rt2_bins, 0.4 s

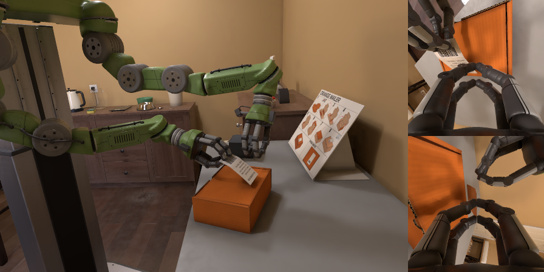R 581 92 955, 95 -5 -31, 31 -2 95, 0, tips 19 -4 145, 18 6 146, -18 6 145, -18 -4 145. L 655 151 955, -11 -39 -91, 24 88 -41, 0, tips 19 6 147, 18 -6 147, -18 -6 147, -18 6 146. Base. Camera 839 -620 1255, -40 87 -29, 92 39 -7

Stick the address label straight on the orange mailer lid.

0 128 127 110 127 132 130 255 128 128 128 128 128 128 128 128 128 128 128 128 123 106 118 128 128 130 255 128 128 128 128 128 128 128 127 128 128 128 128 128 128 128
